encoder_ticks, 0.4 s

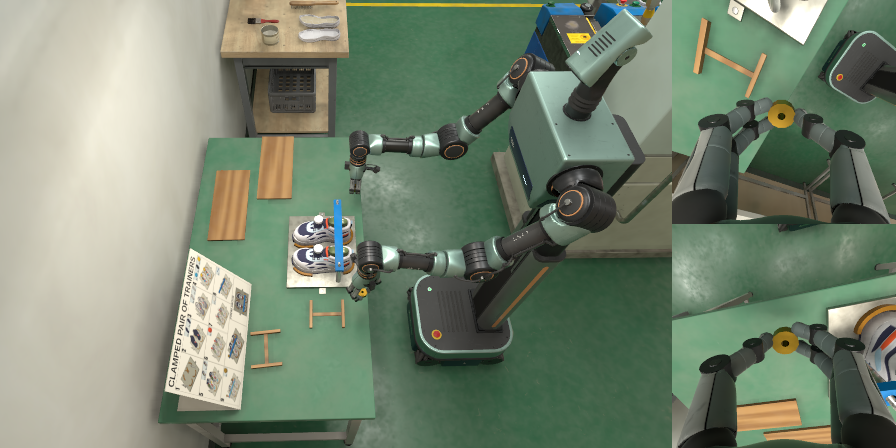R joints 26 -1 68 -1 -94 -81, 558 -232 963, 0 0 -100, 15 99 0, 20, tips 0 -19 145, 12 16 146, -12 19 146. L joints 27 -1 76 -1 -102 26, 558 230 1010, 0 0 -100, -90 -43 0, 19, tips 0 17 145, 12 -21 147, -12 -17 146. Torso joints 928. Base. Camera 689 819 2323, -3 -54 -84, -100 3 2
2348,2040,2821,2041,975,1123,20,0,-19,145,12,16,146,-12,19,146,2354,2037,2908,2038,883,2340,19,0,17,145,12,-21,147,-12,-17,146,928,0,0,2048

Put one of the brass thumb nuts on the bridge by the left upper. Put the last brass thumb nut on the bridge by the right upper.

2420,1989,2794,1996,930,750,5,0,-8,140,12,8,143,-12,8,142,2424,1981,2845,1992,881,2924,5,0,5,141,12,-9,143,-12,-8,143,928,0,0,2048
